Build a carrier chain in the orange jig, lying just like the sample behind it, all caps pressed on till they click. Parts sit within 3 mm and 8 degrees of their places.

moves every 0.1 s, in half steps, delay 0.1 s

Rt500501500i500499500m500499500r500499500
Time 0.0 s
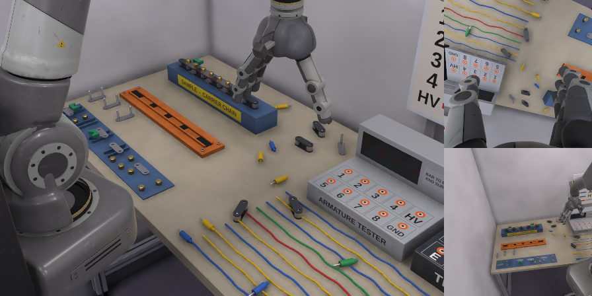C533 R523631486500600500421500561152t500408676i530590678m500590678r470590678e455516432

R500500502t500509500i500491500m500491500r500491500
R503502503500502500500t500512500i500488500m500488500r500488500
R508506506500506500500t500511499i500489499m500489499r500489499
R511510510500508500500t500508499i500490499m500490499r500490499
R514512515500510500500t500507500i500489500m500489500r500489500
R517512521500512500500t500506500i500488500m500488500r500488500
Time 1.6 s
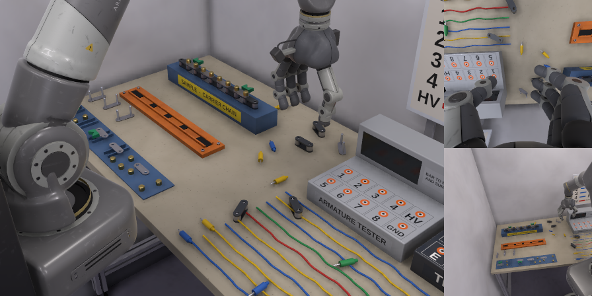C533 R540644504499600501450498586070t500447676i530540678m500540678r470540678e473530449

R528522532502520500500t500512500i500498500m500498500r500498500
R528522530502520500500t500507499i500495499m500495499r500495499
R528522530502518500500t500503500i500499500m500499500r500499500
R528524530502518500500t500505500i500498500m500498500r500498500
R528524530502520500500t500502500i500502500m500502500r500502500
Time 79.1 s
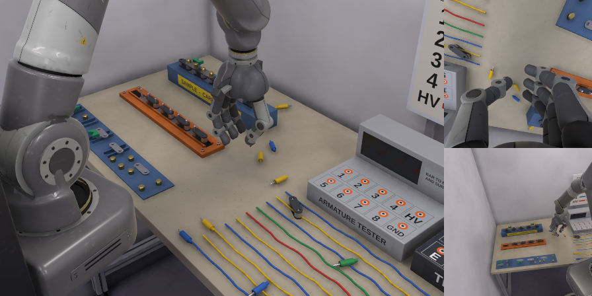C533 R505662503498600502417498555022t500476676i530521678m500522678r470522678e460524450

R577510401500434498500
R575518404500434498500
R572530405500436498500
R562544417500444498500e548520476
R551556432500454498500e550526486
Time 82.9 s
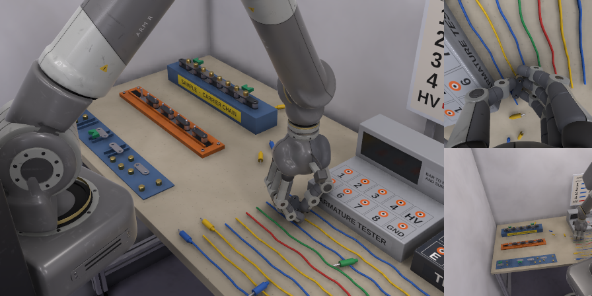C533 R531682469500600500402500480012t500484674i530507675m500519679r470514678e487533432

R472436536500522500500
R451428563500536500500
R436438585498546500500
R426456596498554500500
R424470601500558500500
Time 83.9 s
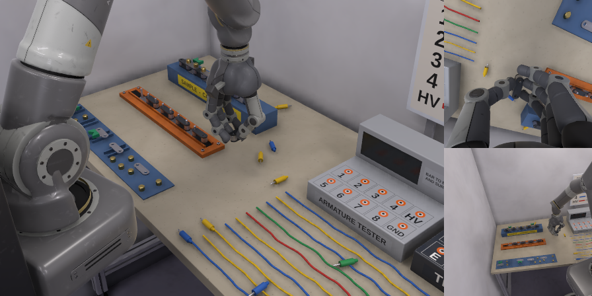C533 R496662516500600500425500567012t500484674i530507675m500519679r470514678e460526453

R420500604500560500500
R422500603502560500500
R422498603502560500500
R420498604502560500500
R420500604502560500500
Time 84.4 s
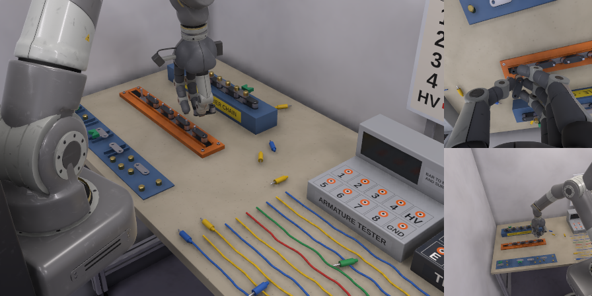C533 R474662545501600499474501597012t500484674i530507675m500519679r470514678e449533470

R420500604502562501500
R422500603502562501500
R422500603502560500500
R420500604500560500500
R422500603502558500500
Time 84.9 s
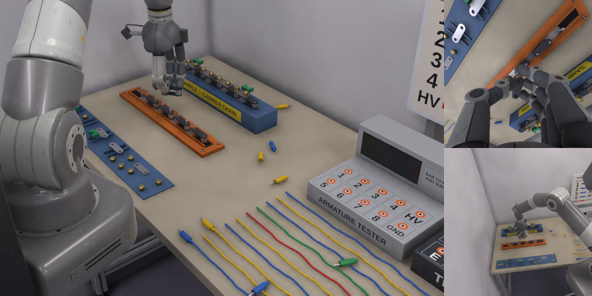C533 R452662573500600499532501595012t500484674i530507675m500519679r470514678e435548488

R427502598502554500500
R433504590502552500500
R441510580502546500500
R450518568502538500500
R457524560502534500500
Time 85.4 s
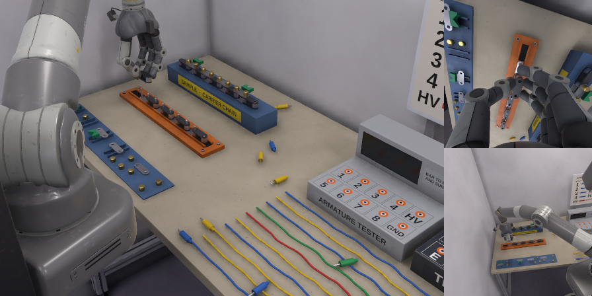C533 R434665597500600498571501571012t500484674i530507675m500519679r470514678e425572502

R470530544502526500500t500512495m500483493r500493497
R481534525502514501500
R495522512
R499506504
R500498502502500500500
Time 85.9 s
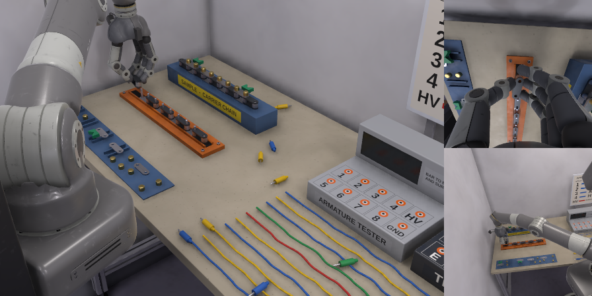C533 R429671603500600499579501561012t500484674i530507675m500519678r470514677e424587506

hold
hold
hold
hold
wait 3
R498500499510496489500
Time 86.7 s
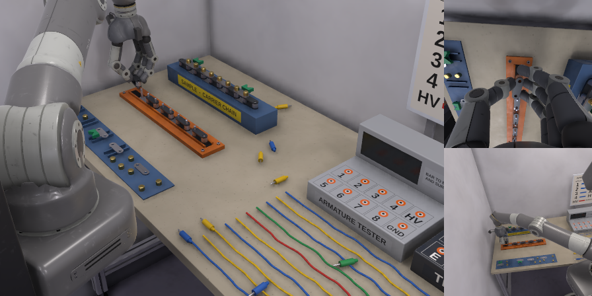C533 R429671603500600500579500561012t500484674i530507675m500519678r470514677e424586506

R495502495516490482500
R492500494511492487500
R500506498
R502514501
R500516498
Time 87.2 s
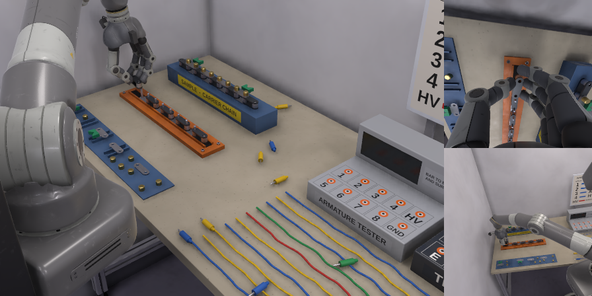C533 R429673603509599507576489564012t500484674i530507675m500519678r470514677e419576503

R498520499
R500526498
R500526500t500512496m500482493r500495498
R500520498
R501516498
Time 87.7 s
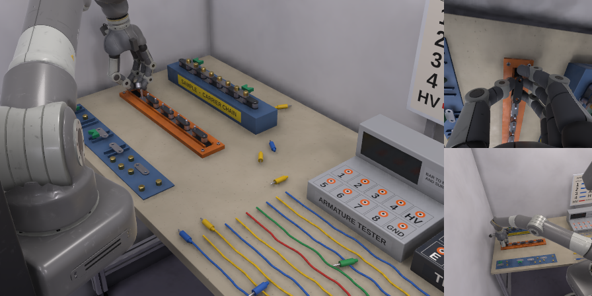C533 R428678603509599507576489564011t500484674i530507675m500519678r470512676e418579504

R502510500
R502506500
hold
Rm500481492r500497500
hold
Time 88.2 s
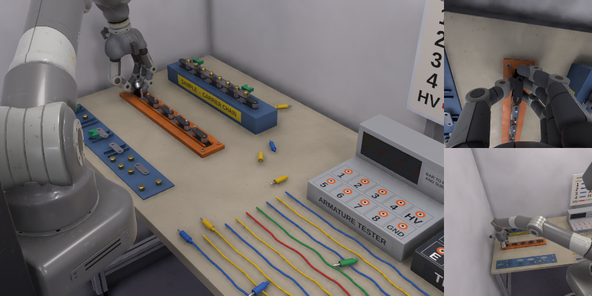C533 R429680603509599507576489564011t500485675i530507675m500519678r470512676e419580504

hold
hold
hold
R500492498
R500484498t500510496r500498499
R500478500502500500500
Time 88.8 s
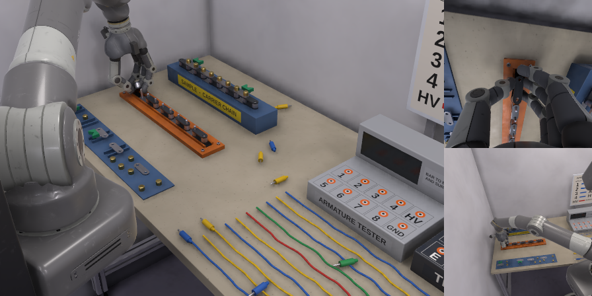C533 R429678603509599507576489564011t500484675i530507675m500518678r470512677e419579504

R500474500
R500472500
R500474500
R500480500
R500486500
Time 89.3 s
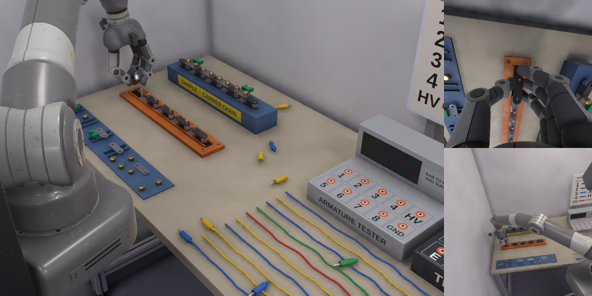C533 R429672603509599508576488564011t500484675i530507675m500518678r470512677e418575502

R500492500
R500496500
Ri500500501r500499500
hold
hold
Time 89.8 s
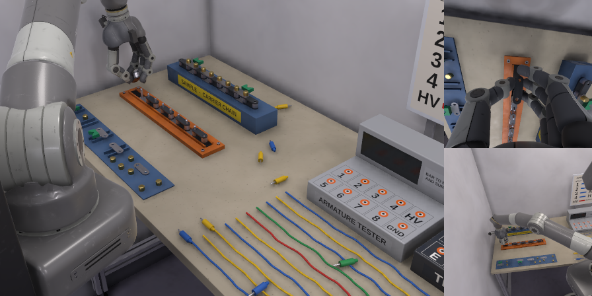C533 R429671603509599508576488564011t500484675i530507675m500518678r470512677e418575502

Rt500509497
Ri500501500m500482493
Rt500508497
Rm500483493r500500499
hold
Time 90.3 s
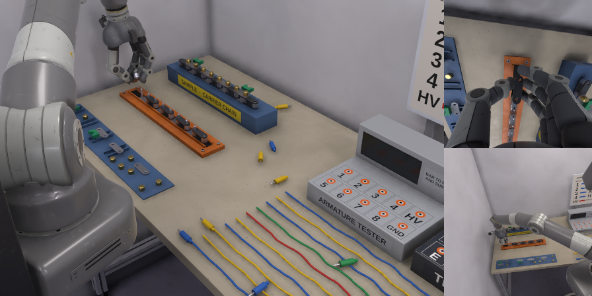C533 R429671603509599508576488564011t500484675i530508676m500518678r470512677e418575502

Rt500508497m500484493
Rr500499500
Rt500509496m500483493
hold
hold
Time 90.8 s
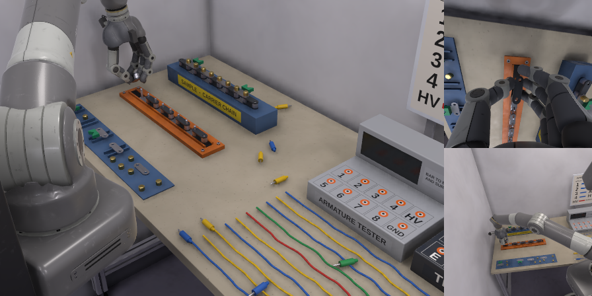C533 R429671603509599508576488564011t500484675i530508676m500518678r470513677e418575502

R497492497500500502500
R490488492501500504500t500510496
R472490478502500510500i500499500e491460481
R452498462506500517500e491436471
R444500456507500521500
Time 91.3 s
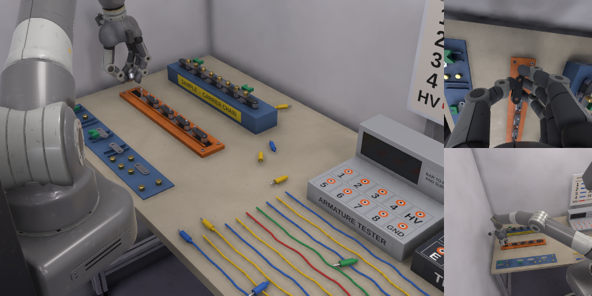C533 R422670598501599511577492564011t500484675i530507676m500518678r470513677e417566499

R446504457507498519500
R462524470505498513500
R477542483502500508500t500508497i500502500m500484494r500501500
R492544494t500506498m500486495r500501501
R500534498t500505498i500503501r500502501
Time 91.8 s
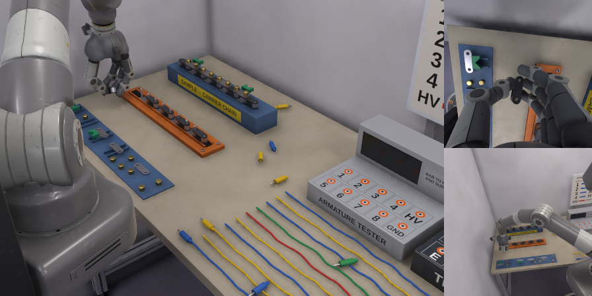C533 R413676592491599514577498564011t500483675i530508676m500518678r470513677e418559495

R502524500500500502500t500502499i500504501m500490497r500499499
R500518500i500503501
R500514500t500504499r500498499
R500512500t500507497i500499499m500490496r500498499
R500510500t500510496i500498499m500489496r500497499
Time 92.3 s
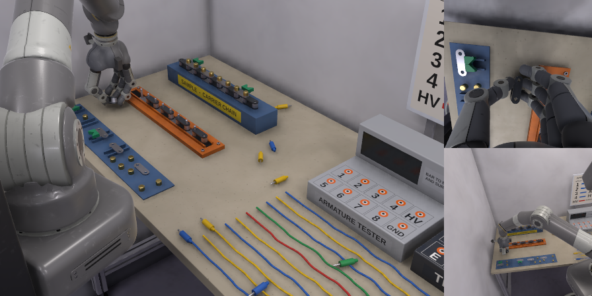C533 R413682592490598514577498564012t500482676i530511676m500517678r470512677e419563497

R502508500t500511496i500497499m500488496r500497499
Rt500513495i500497499m500487495r500496499
Rt500514494i500497499m500486494r500496498
R500498498t500513495m500485494
Rt500513495i500498500r500495499
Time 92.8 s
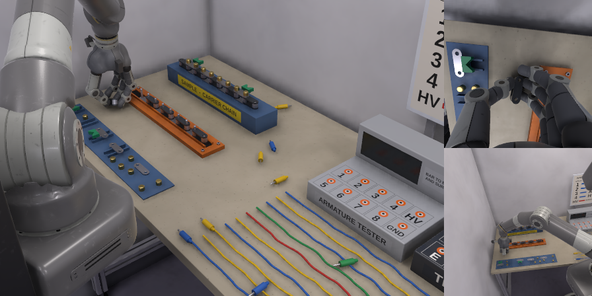C533 R413684592490598514577498564011t500483675i530507675m500518678r470511676e419563498

Rt500510497i500499500m500488496r500497499
Rt500503499m500496499r500499500
Rt500499500i500502500m500501500r500501500
Rt500498499i500504500m500502499r500502499
Rt500497499i500505500m500503499r500503499
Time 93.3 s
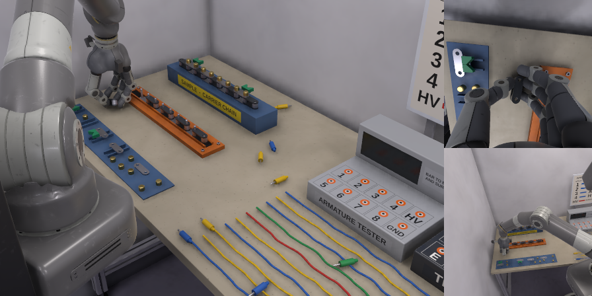C533 R413684591490598514577498564015t500481675i530508675m500520679r470512677e419563497

Rt500496500i500505501m500504500r500504500
Rt500487500i500516502m500511500r500514501
Ri500516503m500508500r500514502
R500500500t500492501i500513502m500505500
Ri500507501r500505501
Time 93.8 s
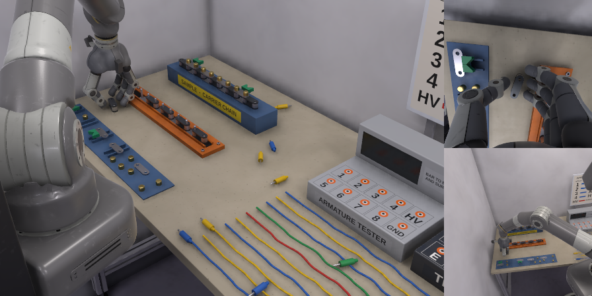C533 R413683592490598514577498564036t500470675i530525678m500529678r470526678e419563497

hold
hold
Ri500501500r500501500
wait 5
R501500496494516491500t500502500m500499500
R502498493488532482500t500507498i500497499m500496499r500497499
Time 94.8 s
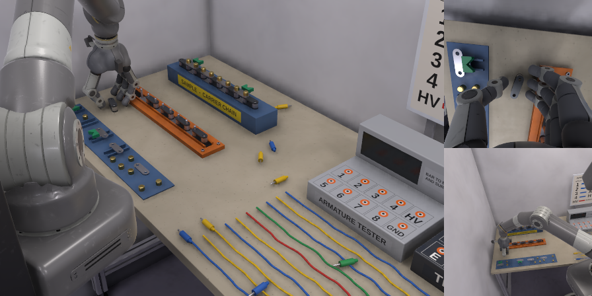C533 R413684591491599514578498563037t500469676i530529678m500529678r470529678e419563497

R498498492487538479500t500504500i500497500m500496500r500497500
R502500491487536479500t500506498m500497499
R503500495492522485500t500513496i500493499m500493498r500493499
Rt500502500i500499500m500499500r500499500
Rt500505499i500497499m500496500r500497499
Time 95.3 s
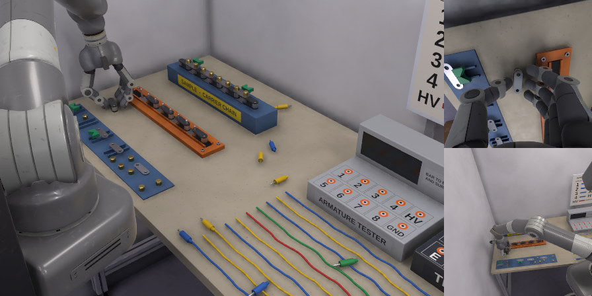C533 R414683590509600504591490540020t500480673i530523677m500523677r470523677e406570498

Rt500494503i500501501m500502502r500502501
Ri500501501m500502501r500501501
Rt500495502
Rm500501500
hold
R500502500t500505500i500496500m500495500r500495500
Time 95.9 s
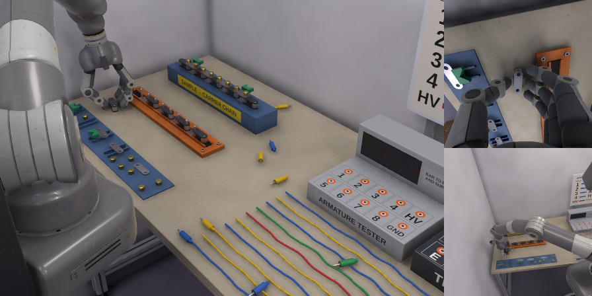C533 R414683589509600504591490540027t500474676i530524678m500525678r470524678e405570498

Ri500489500m500488500r500489500
Rt500506500
R500500500t500506500i500494500m500494500r500494500
Rt500502499i500500499m500498499r500499499
Rt500505498i500499499m500497498r500499499
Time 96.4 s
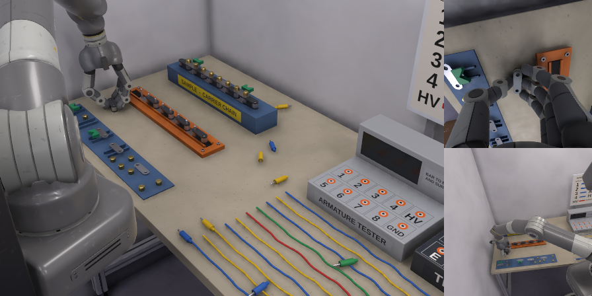C533 R414684590509600504591490540014t500479677i530515678m500517679r470515678e405570498

Rt500508496i500497498m500494497r500497498
Rt500509496m500493497
Rt500509497i500497499r500496499
Rm500492497
hold
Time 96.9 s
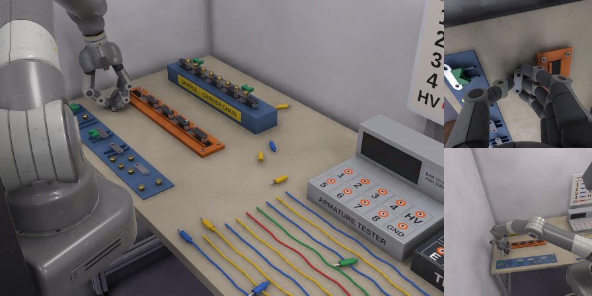C533 R414684590509600504591490540013t500481675i530513677m500517678r470513677e405570498

R500496498
R500484498
R502466500
R507450504500496500500
R517444510500494500500
